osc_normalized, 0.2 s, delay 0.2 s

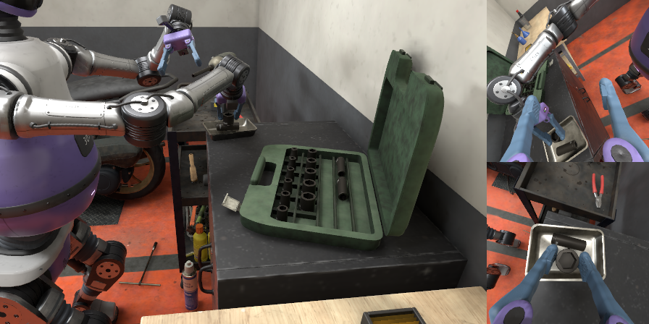R 591 115 77, -2 57 -82, 100 3 0, 35. L 444 95 242, 1 -84 -55, -95 16 -26, 100. Camera 499 -980 485, 12 88 -47, 99 -12 2

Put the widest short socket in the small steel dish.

[0.001, 0.002, -0.080, 0.000, 0.000, 0.000, 0.46, 0.000, 0.000, 0.000, 0.000, 0.000, 0.000, -1.00]
